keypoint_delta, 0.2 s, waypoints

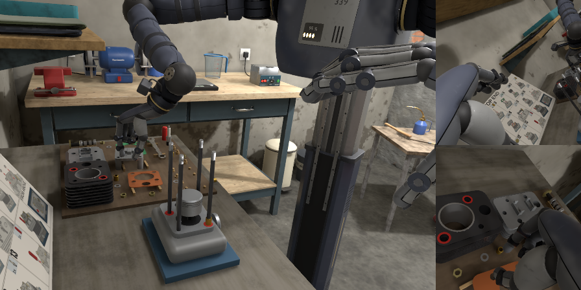R -193 327 741, -9 98 -19, -90 0 43, 12, tips 15 27 124, 15 65 126, 7 44 74, -10 40 66, -22 39 60. L 139 96 279, -51 76 39, 60 65 -47, 96, tips 15 12 123, 21 -106 124, 4 -106 125, -13 -107 122, -28 -104 102. Base. Camera 1286, 3 36 93, 100 -7 0

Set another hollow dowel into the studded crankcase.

R493509519475493478474493494t500500500i500500500m500500500r500500500l500500499 L500500500 B500500500
